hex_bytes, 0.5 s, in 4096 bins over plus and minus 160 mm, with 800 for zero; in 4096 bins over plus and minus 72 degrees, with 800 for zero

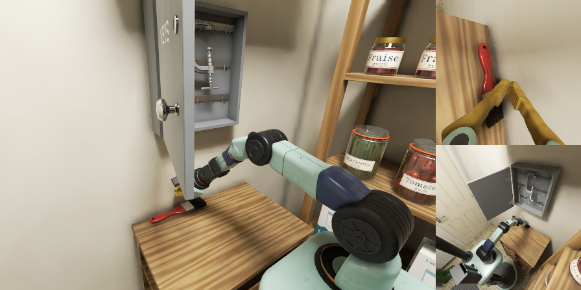R -120 449 638, -61 69 38, -11 -56 82, 0. Camera 1519, 2 38 93, 100 -5 0

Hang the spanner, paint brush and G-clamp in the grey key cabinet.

78976F9547EF828797FFF
